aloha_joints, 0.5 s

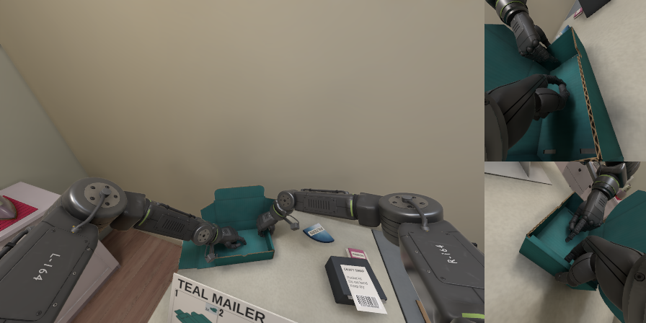R joints 78 39 -108 82 112 -45 -60, 510 -142 836, 0 -14 -99, 2 99 -14, 6, tips 12 25 105, 13 50 104, 5 38 51, -8 36 48, -18 34 44. L joints 91 13 -143 87 121 3 -23, 490 -1 806, 2 -6 -100, -37 93 -6, 0, tips 28 -66 79, 25 -92 102, 5 -34 54, -8 -32 49, -19 -32 46. Torso joints 759. Base. Camera 139 -6 1449, 83 -8 -55, -10 -100 0
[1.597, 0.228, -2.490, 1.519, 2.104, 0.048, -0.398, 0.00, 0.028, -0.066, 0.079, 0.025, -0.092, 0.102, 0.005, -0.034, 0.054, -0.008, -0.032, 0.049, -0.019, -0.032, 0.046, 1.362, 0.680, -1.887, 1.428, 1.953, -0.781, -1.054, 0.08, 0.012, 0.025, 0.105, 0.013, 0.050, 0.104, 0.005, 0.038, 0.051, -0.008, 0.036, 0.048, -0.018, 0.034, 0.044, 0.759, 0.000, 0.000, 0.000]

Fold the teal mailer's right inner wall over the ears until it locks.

[1.619, 0.199, -2.521, 1.520, 2.124, 0.048, -0.383, 0.00, 0.028, -0.065, 0.080, 0.024, -0.086, 0.104, 0.005, -0.034, 0.054, -0.008, -0.032, 0.049, -0.018, -0.032, 0.047, 1.426, 0.771, -1.816, 1.567, 2.027, -0.794, -1.011, 0.56, 0.012, 0.000, 0.104, 0.012, 0.079, 0.105, 0.005, 0.037, 0.062, -0.008, 0.034, 0.055, -0.018, 0.033, 0.050, 0.760, 0.000, 0.000, 0.000]
